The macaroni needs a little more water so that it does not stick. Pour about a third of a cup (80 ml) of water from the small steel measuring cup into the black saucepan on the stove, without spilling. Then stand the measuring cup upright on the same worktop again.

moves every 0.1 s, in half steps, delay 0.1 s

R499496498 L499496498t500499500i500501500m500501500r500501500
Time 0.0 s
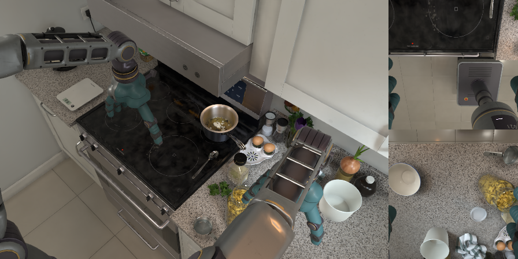C551 R565746369500600500427500568202t500381732i537616735m500616735r463616735e502631279 L441745463500600500572500431202t500620732i537383734m500383734r463383734e364622389

L504500492502502499500t500494500i500506500m500506500r500506500
L511508484503504498500t500488500i500512500m500512500r500512500
R498498497 L522518469505508496500t500489500i500512500m500512500r500512500
L532530456506512495500t500491500i500511500m500511500r500511500
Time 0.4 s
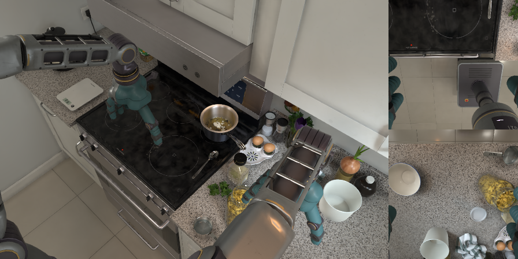C551 R564746369500600500427500568202t500381732i537616735m500616735r463616735e502631279 L444748460502600501570500429186t500609732i537395735m500395735r463395735e363622389

L544540442508516491500t500493500i500511500m500511500r500511500
L554550432510520490500t500494500i500511500m500511500r500511500
L559554423510524487500t500494500i500511500m500511500r500511500
L561556421509524486500t500493500i500511500m500511500r500511500
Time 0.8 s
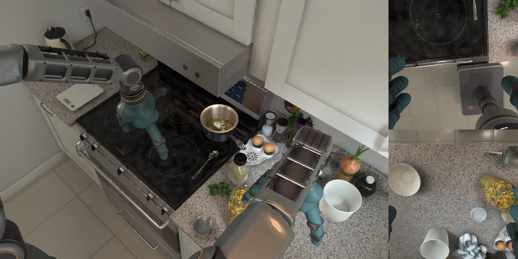C551 R564746368500600500427500568202t500381732i537616735m500616735r463616735e502631279 L455758448508599507560501420165t500601733i537408735m500408735r463408735e364620386

L561556421508524484500t500492499i500511500m500511500r500511500
L559556423507524482500t500491499i500511500m500511500r500511500
L561556424507524482500t500491499i500512500m500512500r500512500
L559556423507524482500t500490500i500512500m500512500r500512500
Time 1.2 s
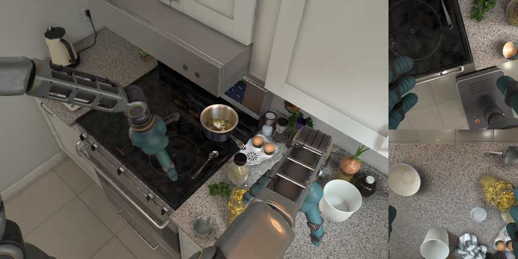C551 R565747368500600500427500568202t500381732i537616735m500616735r463616735e502631280 L468770433519598511546501411141t500591732i537422735m500422735r463422735e368620385

L561554421504526482500t500490500i500512500m500512500r500512500
L561554421504526482500t500489500i500505500m500505500r500505500
L561556424504526482500t500489500i500505500m500505500r500505500
L561556424503524480500t500489500
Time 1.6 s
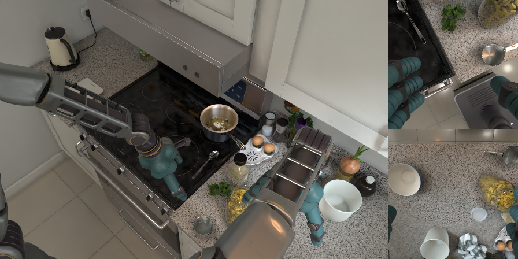C551 R565747368500600500427500568202t500381732i537616735m500616735r463616735e502631279 L481782418531594511529501404119t500580732i537432735m500432735r463432735e377622386

L561556424501524482500t500489500i500503500m500503500r500503500
L559558425502522483500t500498500
L557564429501520484500t500491500i500507500m500507500r500507500
L552572433501518484500t500496500i500501500m500501500r500501500
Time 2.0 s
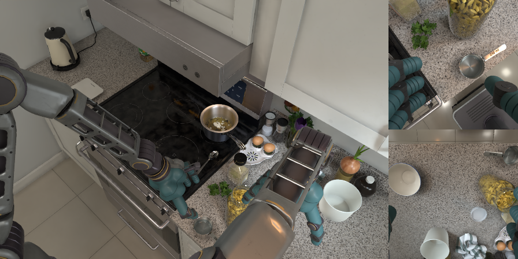C551 R565747368500600500427500568202t500381732i537616735m500616735r463616735e502631279 L494794403542590506514500401107t500571732i537436735m500436735r463436735e394625385

L540576450500514487500t500492500i500503500m500503500r500503500
L526574465501510492500t500499500i500497500m500497500r500497500e614540472
L511562482e592536479
L501544492i500498500e565530486
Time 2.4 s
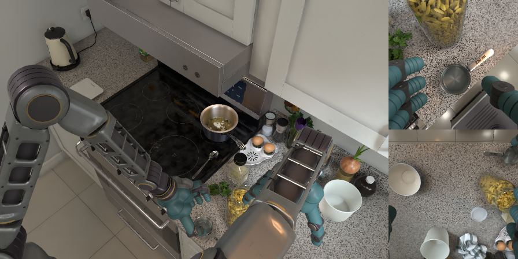C551 R565747368500600500427500568202t500381732i537616735m500616735r463616735e502631279 L502809395548588503506500400102t500566732i537436735m500436735r463436735e415632380

L497524500m500499500r500499500e539520496
Le520512500
hold
hold
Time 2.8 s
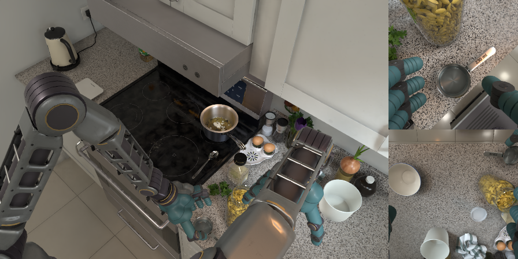C551 R565747368500600500427500568202t500381732i537616735m500616735r463616735e501631279 L502813395548588503506500400103t500567732i537436735m500435735r463435735e419633379

hold
hold
hold
L494494499
hold
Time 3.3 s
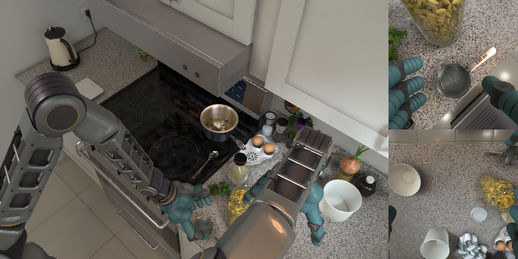C551 R565747368500600500427500568202t500381732i537616735m500616735r463616735e502631279 L502813395548588504507500400103t500567732i537436735m500435735r463435735e419633378

hold
hold
L497500500t500499500i500501500m500501500r500501500
L500508500499502498500t500499500
L501522502499504498500t500499500
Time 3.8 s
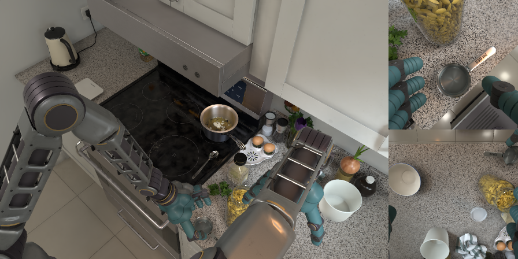C551 R565747368500600500427500568202t500381732i537616735m500616735r463616735e502631279 L501813395548588504507500400103t500567732i537436735m500435735r463435735e419633378

L504542502499506498500t500500499
L504558502499506498500t500500499e556550518
L504558502t500501500
L500548500500502500500
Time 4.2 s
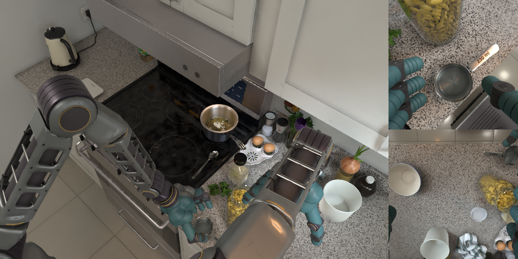C551 R565747368500600500427500568202t500381732i537616735m500616735r463616735e502631279 L503823395549587501503499400102t500566731i537436735m500436735r463436735e428642382

L497534500t500500501
L496522501
L497510500502500499500
hold
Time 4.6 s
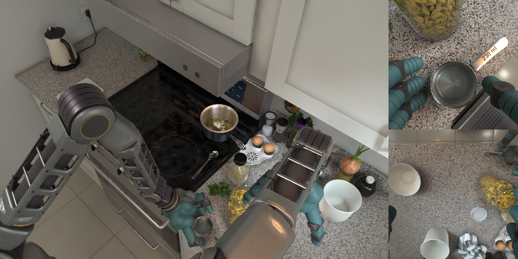C551 R565746368500600500427500568202t500381732i537616735m500616735r463616735e501631279 L503829395549587501502500400102t500567732i537436735m500436735r463437734e433646382

L497502500
L497502500t500497500i500503500m500503500r500503500
Lt500492500i500508500m500508500r500508501
Lt500488500i500512500m500512500r500512501
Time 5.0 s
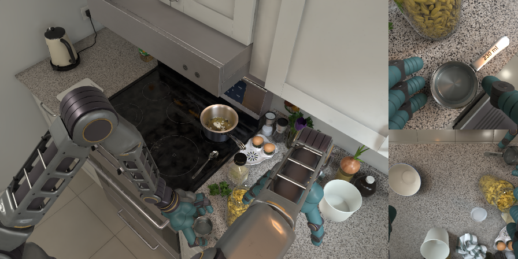C551 R565747368500600500427500568202t500381732i537616735m500616735r463616735e502631279 L503830395548587502502501400100t500565732i537438735m500437735r463437734e434646381

Lt500488500i500512500m500512500
Lt500488500i500512500m500512500r500512500
Lt500493500i500512500m500512500r500513500
Lt500502500i500513500m500513500r500513500
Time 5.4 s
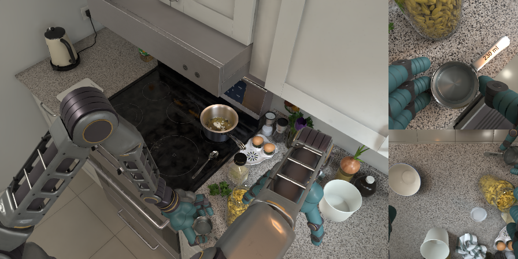C551 R565747368500600500427500568202t500381732i537616735m500616735r463616735e502631279 L503829396548588502502502400073t500553732i537452735m500451735r463446735e435646380

Li500513499m500500499r500513499
Li500513500r500513499
Lt500500499i500505500m500497499r500513500
Li500499500r500512500
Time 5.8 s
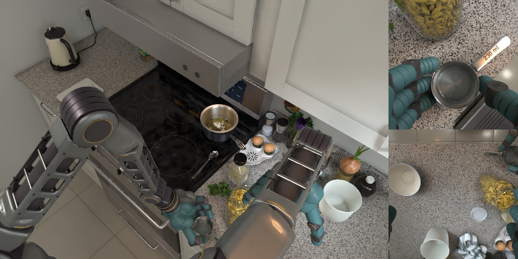C551 R565747368500600500427500568202t500381732i537616735m500616735r463616735e502631279 L503830396548587502502501400075t500556733i537466735m500453734r463459734e434646380

Lr500512500
Lt500490498i500507498m500504499r500501499
Lt500481496i500512497m500509498r500504497
L498500497t500473494i500515496m500513497r500508496
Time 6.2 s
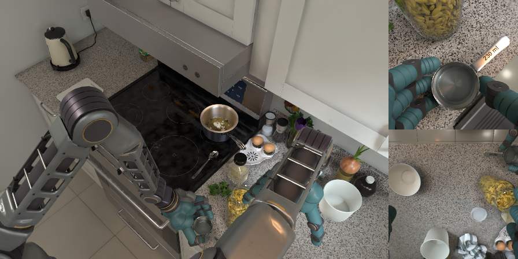C551 R565747368500600500427500568202t500381732i537616735m500616735r463616735e502631279 L503830395548588502502501400072t500554731i537467734m500453734r463464734e435646380

L496490498t500476495m500512498r500511497
L497478500t500476495i500514497m500513498
L497458500
L497442500i500514496m500514498r500511497
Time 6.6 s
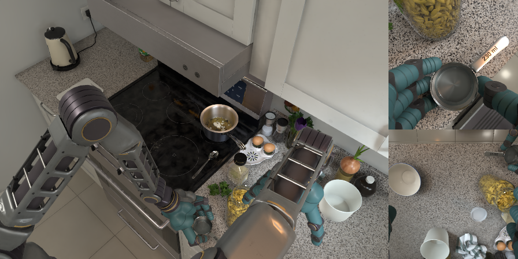C551 R565747368500600500427500568202t500381732i537616735m500616735r463616735e502631279 L503828395549587501502500400070t500551731i537468735m500453734r463464734e431643381

L497432500e440462513
L497434500e441466515
L496448501e452476516
L497466502e466488518
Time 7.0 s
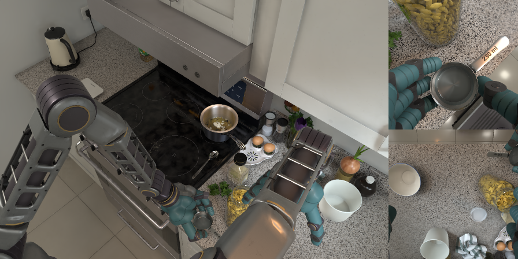C551 R565746368500600500427500568202t500381732i537616735m500616735r463616735e502631279 L503817395549587501502500400070t500551731i537468735m500454734r463464734e422637382

L497482500
hold
hold
hold
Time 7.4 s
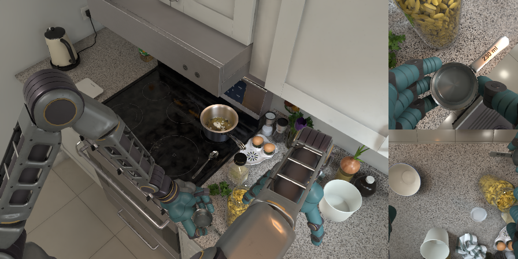C551 R565747368500600500427500568202t500381732i537616735m500616735r463616735e502631279 L503812395548587501502500400070t500551731i537468735m500454734r463465734e417634383

L497496500
hold
L493494508
L486490518500498500500
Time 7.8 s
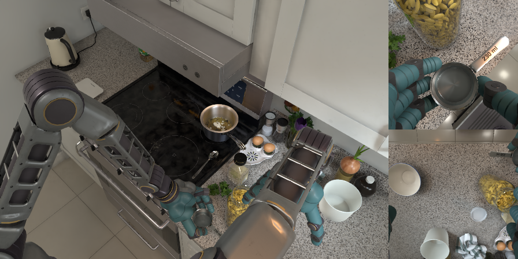C551 R565747368500600500427500568202t500381732i537616735m500616735r463616735e502631279 L503812395549587501502500400070t500551731i537468735m500454734r463465734e417634383

L478486534
L470482547499496498500
L462478566499492498500
L457472580499490498500
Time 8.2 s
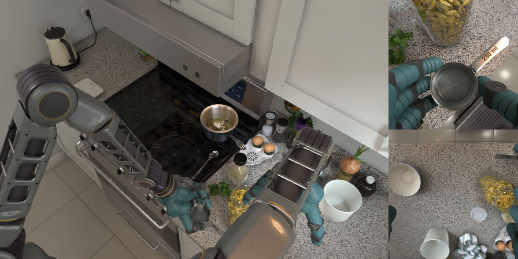C551 R565747368500600500427500568202t500381732i537616735m500616735r463616735e502631279 L499810403549587502504500400070t500552731i537468735m500454734r463465734e408633390

L459470591500486500500
L463468598500484500500
L474468602500480500500
L483468608499478498500
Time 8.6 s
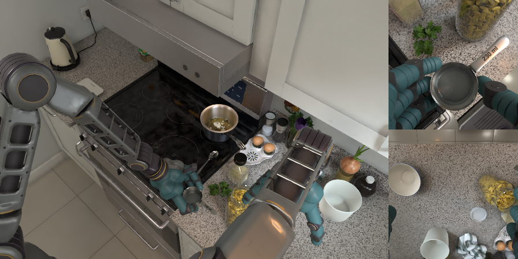C551 R565747368500600500427500568202t500381732i537616735m500616735r463616735e502631279 L491805422548588507514500401070t500551731i537468735m500454734r463465734e392633400

L498468604500476497500i500515495m500514497r500510498
L507466605500474497500t500475494r500511497
L520464600502476496500e499514518
L525466604504476495500e506516518
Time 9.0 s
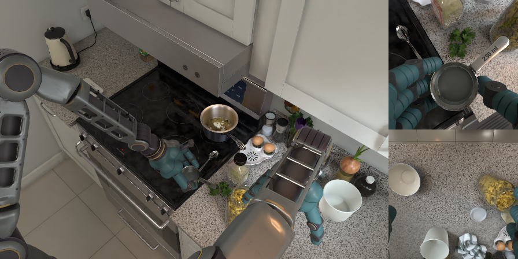C551 R565747369500600500427500568202t500381732i537616735m500616735r463616735e502631279 L491799444547587514531499405070t500551731i537469735m500454734r463465734e384636407

L533468600506480491500
L536470601507482490500
L536474601508486487500
L537478600509488486500
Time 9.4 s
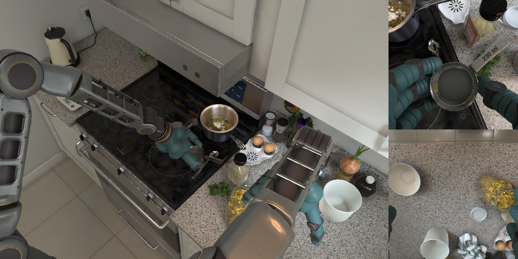C551 R565747369500600500427500568202t500381732i537616735m500616735r463616735e501631279 L498793465548585522543499410070t500551731i537469735m500454734r463465734e385640412

L536486601510490483500
L539490601511492482500
L535498604512492483500
L537504602512494483500
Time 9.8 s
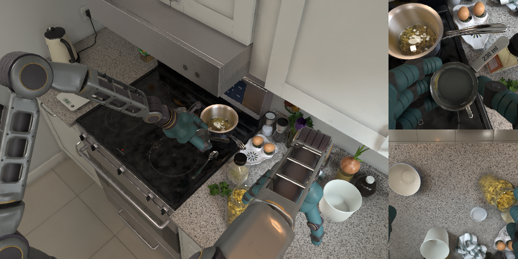C551 R565747368500600500427500568202t500381732i537616735m500616735r463616735e501631279 L506791486555578530549499413070t500551731i537469735m500454734r463465734e388648418

L537510602512496483500
L536514601511498484500
L534516595511498484500
L532516589511498484500
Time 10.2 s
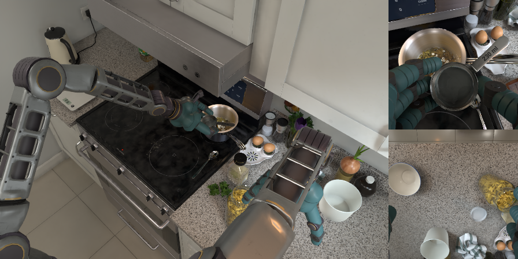C551 R565747369500600500427500568202t500381732i537616735m500616735r463616735e501631279 L513794507560572535551499414070t500551731i537469735m500454734r463465734e389662429

L530514573509498486500
L523512558509498488500
L516508538506500491500
L512504523505500494500
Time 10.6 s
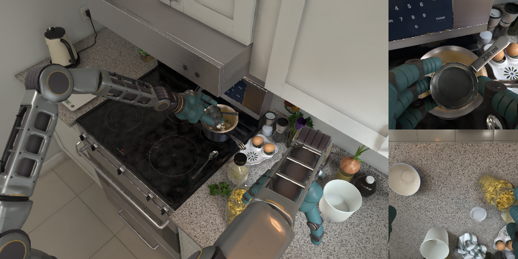C551 R564747369500600500427500568202t500381732i537616735m500616735r463616735e501631279 L519797522565565539552499414070t500551731i537469735m500454734r463465734e388674437

hold
L506496498
hold
hold
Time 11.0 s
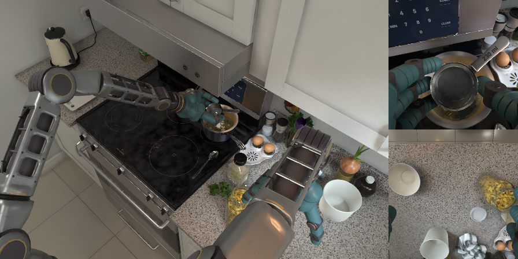C551 R564746369500600500427500568202t500381732i537616735m500616735r463616735e501631279 L520798525566564540552500414070t500551731i537469735m500454734r463465734e388676438

hold
hold
hold
L502494493
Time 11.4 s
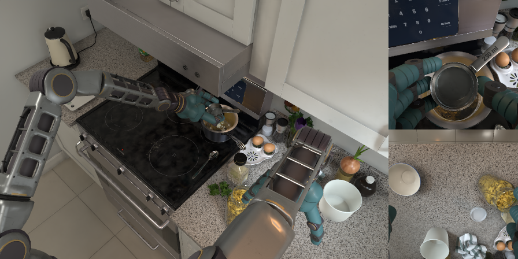C551 R564747369500600500427500568202t500381732i537616735m500616735r463616735e501631279 L520798525566563540552500414070t500551731i537469735m500454734r463465734e389675437

L502492493
hold
L499494498
hold
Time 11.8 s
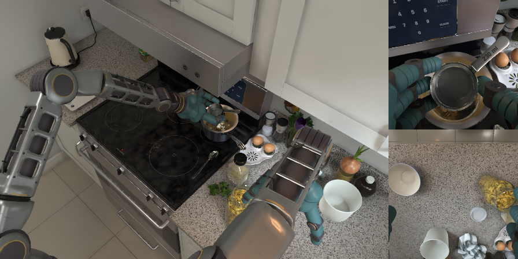C551 R565747369500600500427500568202t500381732i537616735m500616735r463616735e501631279 L520798524566563540552500414070t500551731i537469735m500454734r463465734e390675437

hold
hold
hold
hold
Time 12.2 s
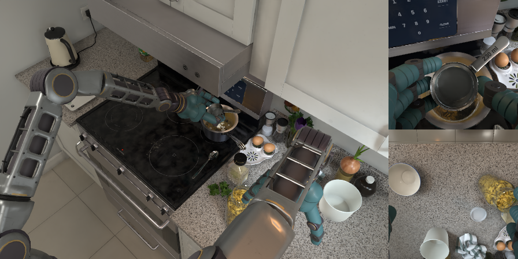C551 R564747369500600500427500568202t500381732i537616735m500616735r463616735e501631279 L520798524566563540552500414070t500551731i537469735m500454734r463465734e390675437

hold
hold
hold
hold
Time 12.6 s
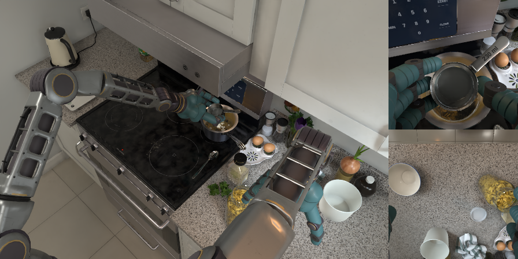C551 R564747369500600500427500568202t500381732i537616735m500616735r463616735e501631279 L520798524566563540552500414070t500551731i537469735m500454734r463465734e390675437

hold
L500496497502500499500
L504496499502500496500e520508497
L511494502504500492500e531508494
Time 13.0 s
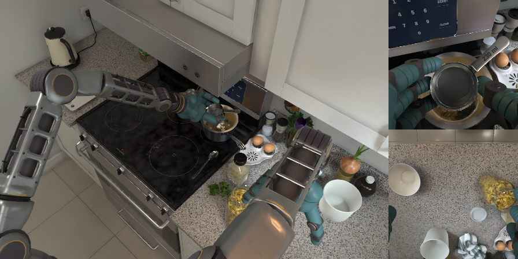C551 R564746369500600500427500568202t500381732i537616735m500616735r463616735e501631279 L521798524567563540552500414070t500551731i537469735m500454734r463465734e391675436

L518494507508500487500e542512493
L523494510512500483500e548518494
L519498508511498484500e544520495
L513496508509498486500e538522497
